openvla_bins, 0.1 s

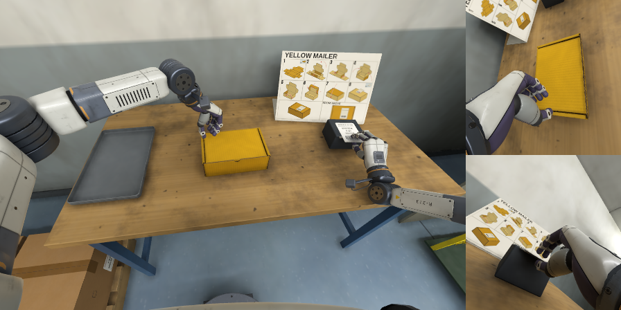R 467 -57 716, 2 -44 90, 0 -90 -44, 10, tips 15 34 125, 24 60 125, 6 59 125, -10 41 66, -22 39 60. L -82 -75 645, -16 75 65, -76 32 -56, 24, tips 15 -27 124, 21 -66 125, 4 -67 125, -12 -67 122, -27 -69 109. Base. Head -2 49. Camera 580, 0 -66 -75

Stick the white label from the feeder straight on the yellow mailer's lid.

128 128 128 128 128 128 4 128 128 128 128 127 128 128 127 128 128 128 128 128 128 128 128 128 128 128 128 128 65 128 128 128 128 128 128 128 128 128 128 128 128 128 128 128 128 128 128 128 128
